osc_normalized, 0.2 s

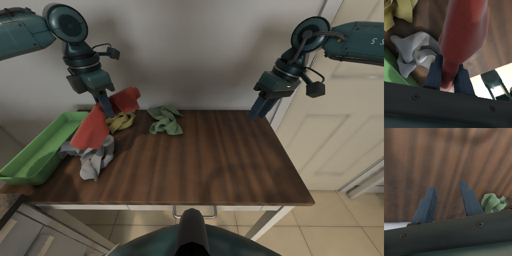R 471 -192 1009, -1 26 -96, -50 83 23, 39. L 472 246 1024, 1 0 -100, -64 -77 0, 18. Base. Head 0 42. Camera 113 0 1278, 74 0 -67, 0 -100 0

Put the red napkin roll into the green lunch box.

[0.000, 0.000, 0.000, 0.000, 0.000, 0.000, 0.30, 0.000, 0.000, 0.000, 0.000, 0.000, 0.000, 0.77, 0.011, 0.033, 0.001, 0.000, 0.000]
